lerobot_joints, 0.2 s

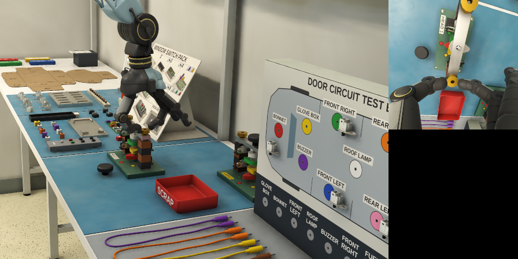R joints 0 21 3 117 -2 37 4, 647 23 128, 9 0 -100, 100 0 9, 21, tips 0 -24 158, 30 115 164, 0 19 159, -30 116 164. Torso joints 449. Base. Camera -37 -1268 564, 52 80 -28, 84 -54 4
{"j1.pos": 0.3, "j2.pos": 21.2, "j3.pos": 3.1, "j4.pos": 116.8, "j5.pos": -2.1, "j6.pos": 36.6, "j7.pos": 4.3, "grip.pos": 13, "thumb_x.pos": 0.0, "thumb_y.pos": -24.5, "thumb_z.pos": 157.9, "index_x.pos": 30.3, "index_y.pos": 115.3, "index_z.pos": 164.3, "middle_x.pos": 0.0, "middle_y.pos": 19.3, "middle_z.pos": 159.4, "ring_x.pos": -30.3, "ring_y.pos": 115.6, "ring_z.pos": 164.0, "t1.pos": 449.0, "forward.pos": 0.0, "left.pos": 0.0, "turn_left.pos": 0.0}

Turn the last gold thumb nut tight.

{"j1.pos": -6.2, "j2.pos": 21.4, "j3.pos": -3.4, "j4.pos": 116.7, "j5.pos": -1.8, "j6.pos": 36.8, "j7.pos": 25.5, "grip.pos": 4, "thumb_x.pos": 0.0, "thumb_y.pos": -21.1, "thumb_z.pos": 156.5, "index_x.pos": 30.3, "index_y.pos": 115.7, "index_z.pos": 163.8, "middle_x.pos": 0.0, "middle_y.pos": 14.1, "middle_z.pos": 157.7, "ring_x.pos": -30.3, "ring_y.pos": 115.2, "ring_z.pos": 164.1, "t1.pos": 448.9, "forward.pos": 0.0, "left.pos": 0.0, "turn_left.pos": 0.0}
